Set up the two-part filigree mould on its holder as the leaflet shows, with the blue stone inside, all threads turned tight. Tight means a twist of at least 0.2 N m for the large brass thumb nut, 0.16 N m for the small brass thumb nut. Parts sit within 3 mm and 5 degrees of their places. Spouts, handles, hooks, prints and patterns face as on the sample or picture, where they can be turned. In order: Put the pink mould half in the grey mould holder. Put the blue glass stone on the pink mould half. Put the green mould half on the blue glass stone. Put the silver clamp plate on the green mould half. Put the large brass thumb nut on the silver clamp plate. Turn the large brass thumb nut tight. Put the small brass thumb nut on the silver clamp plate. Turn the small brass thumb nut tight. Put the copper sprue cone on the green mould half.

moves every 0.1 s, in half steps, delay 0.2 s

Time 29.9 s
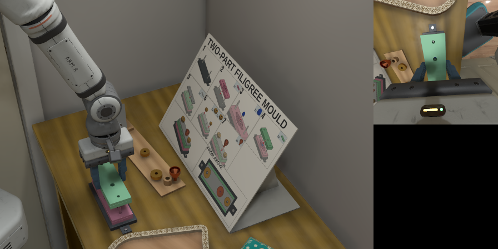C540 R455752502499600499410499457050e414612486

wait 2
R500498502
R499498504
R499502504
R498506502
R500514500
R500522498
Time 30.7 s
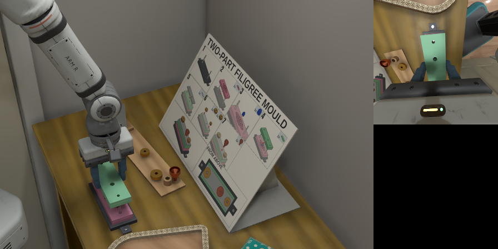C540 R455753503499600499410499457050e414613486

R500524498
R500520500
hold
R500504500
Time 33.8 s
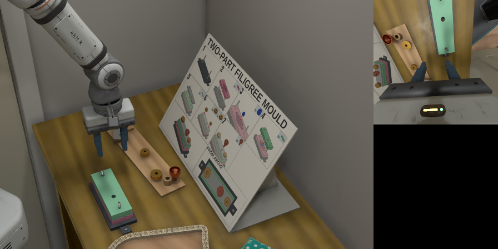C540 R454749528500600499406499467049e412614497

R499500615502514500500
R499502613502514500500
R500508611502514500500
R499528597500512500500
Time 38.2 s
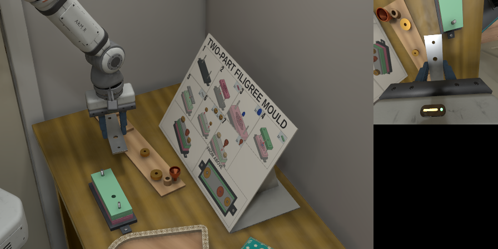C540 R454750538501600500405501470036e413617504

R502498381498486498500
R501502387498486500500
R501506405
R503510430498496498500
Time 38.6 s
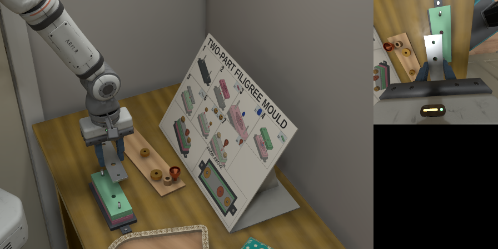C540 R455750515502600500408502460036e411613492

R503512460498498498500
R500514484
R502512498500500500500
R500510500
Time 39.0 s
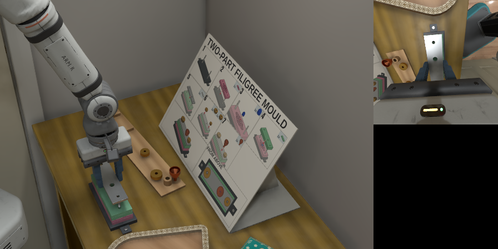C540 R455752502502600500410501457036e412612486

R500504500
hold
hold
hold
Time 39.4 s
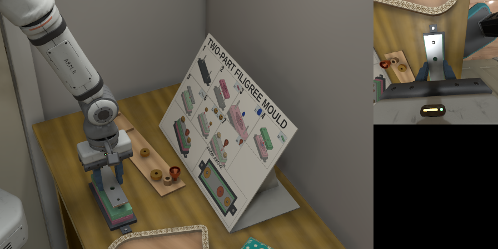C540 R455754502502600500410501457036e414613486

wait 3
R500500502
R500502502
R500504502
R500508500
R500512500
R500518500
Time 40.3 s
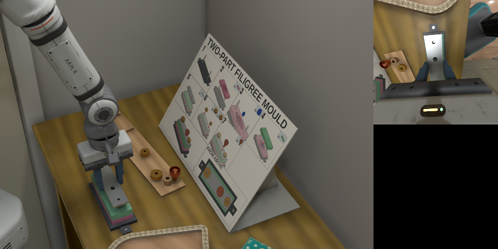C540 R455754502502600500410502457036e415613487

R500520500
R500518500
R498516500
R498512500
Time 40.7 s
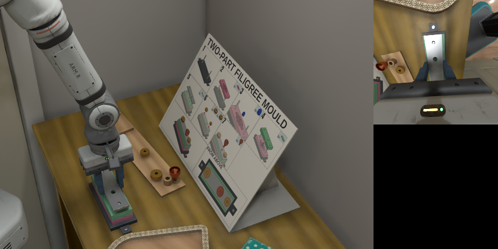C540 R455758502502600500410502457036e418615488

R500508500
hold
hold
R500504500500500498511
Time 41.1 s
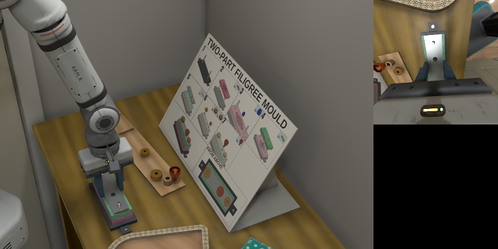C540 R455760502501600500410501457036e420616489

hold
hold
R495504497
hold
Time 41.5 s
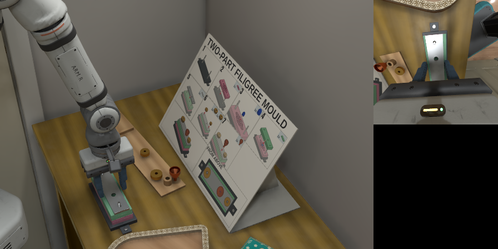C540 R456760503502600500410502457046e420616489

hold
R495490497500500502492
R500474500500498502500
R520460516500490500500
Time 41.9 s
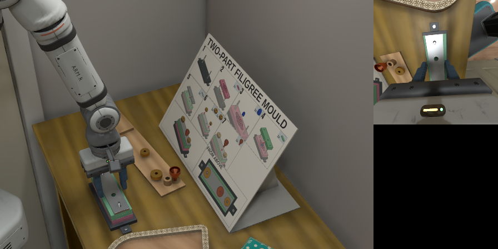C540 R456760503502600500410502457047e420616489

R542458534500480500500
R562470550498474502500
R575486559500470502500
R580502564500466502500
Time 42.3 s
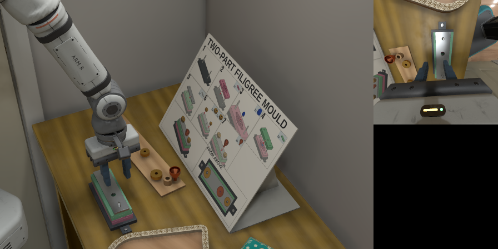C540 R461752507502600500414502450038e416614488

R577514561500466500500
R564532549500470500500
R545548535500476500500
R525550519500484500500
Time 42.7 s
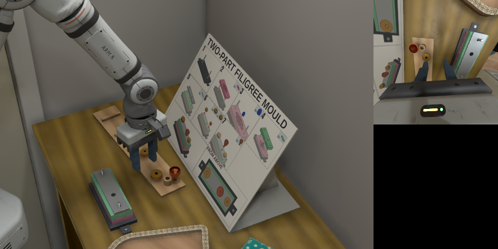C540 R476753519500600500427500431038e424619494

R510540506
R502520502
hold
hold
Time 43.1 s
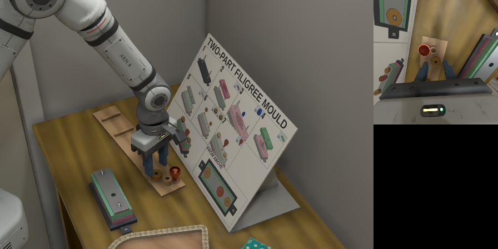C540 R480762523500600500434500425038e433626499

hold
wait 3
R498512500500500502500
R498524500
R500530500
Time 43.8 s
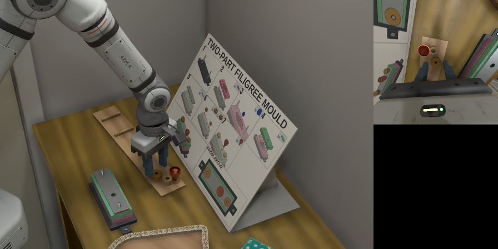C540 R480762523500600500434500425038e434627499

R500524500
R500514500
hold
hold
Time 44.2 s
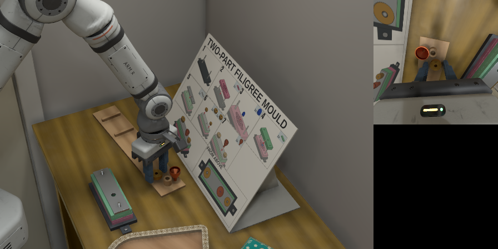C540 R480768523499600500434500425038e437630501

hold
R498500500500500500462
hold
hold
hold
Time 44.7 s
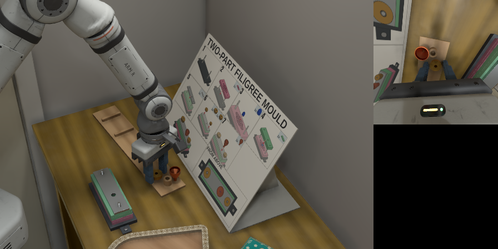C540 R480768523499600500434500425032e437630501

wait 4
R500482500
R500462500500496500500
R493434497500478500500
R480418494500454500500
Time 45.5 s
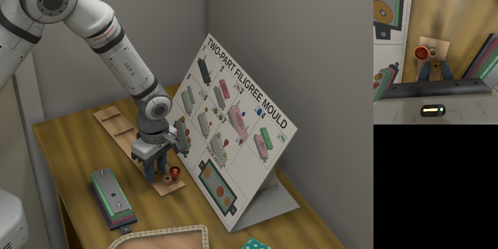C540 R480767523499600500434500425028e437630501

R452422488500434500500
R422442483500422500500
R401470479500416500500
R392488477500416500500
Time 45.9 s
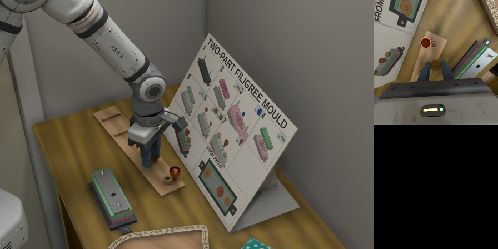C540 R476753522500600500457500410028e426621496

R394500477500422500500
R405504480500432502500
R431508485500456502500
R457512491500478502500
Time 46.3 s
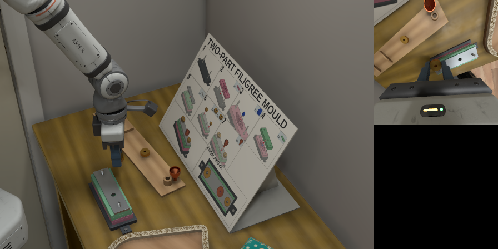C540 R456749517501600500512500401028e412613492

R481512496
R494510499
R500506500
hold
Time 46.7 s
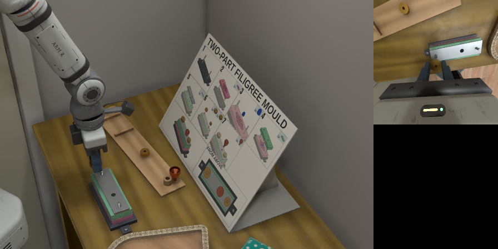C540 R445751515500600500533501405028e408611491

hold
hold
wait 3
R508502500
R517502502
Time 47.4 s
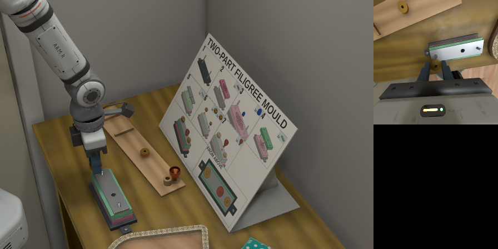C540 R445752515500600500532501405028e409612492

R519504502
R513506501
R506506501500500498500
R502508502
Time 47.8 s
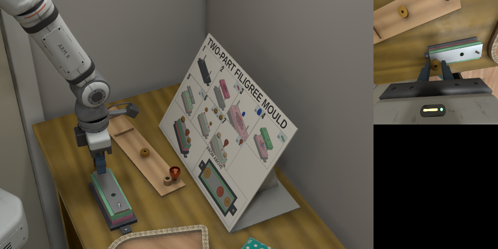C540 R448753515499600500532501405028e411612492

R500512500
R498516500
R500514500
R500512500
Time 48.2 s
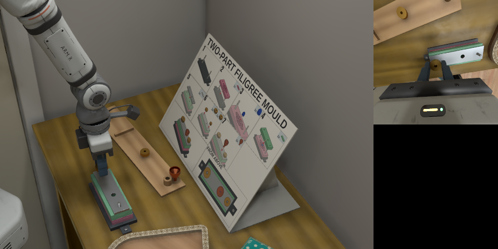C540 R449755515500600500532500405028e412613493

hold
hold
hold
R500502500500544500500
R500502500500588500500
